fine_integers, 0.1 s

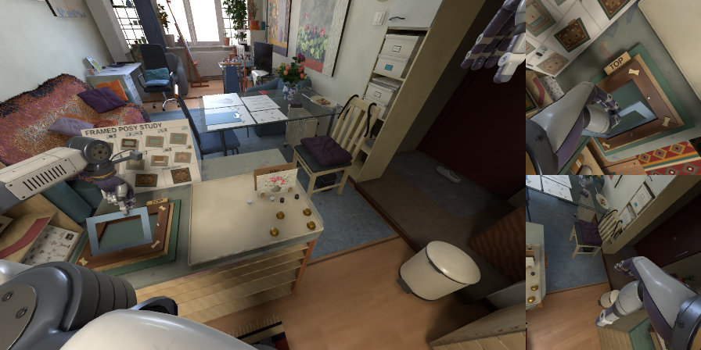R 591 -161 543, 0 0 -100, 100 0 0, 96, tips 15 -12 123, 21 106 124, 4 106 125, -13 107 122, -28 104 102. L 264 603 118, -49 -41 -77, -53 -56 64, 0, tips 15 -39 123, 23 -51 125, 7 -53 125, -10 -43 56, -22 -42 51. Base. Head 25 41. Camera 126 35 600, 68 32 -66, 42 -91 0
59078,-16073,54315,-22215,-22209,-7,9600,1494,-1203,12306,2111,10564,12424,395,10632,12533,-1254,10667,12163,-2812,10436,10223,26397,60267,11840,23053,-9540,-4227,0,1512,-3932,12335,2338,-5119,12481,711,-5277,12463,-1000,-4313,5619,-2187,-4155,5084,0,0,0,4332,7201

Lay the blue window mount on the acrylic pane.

59086,-16076,54311,-22218,-22205,-12,9600,1492,-1200,12307,2112,10562,12425,393,10631,12533,-1256,10666,12164,-2813,10435,10224,26410,60266,11842,23054,-9539,-4230,165,1507,-3614,12340,2335,-5418,12484,777,-5569,12463,-1011,-4335,5613,-2114,-4074,5153,5,-5,2,4330,7199
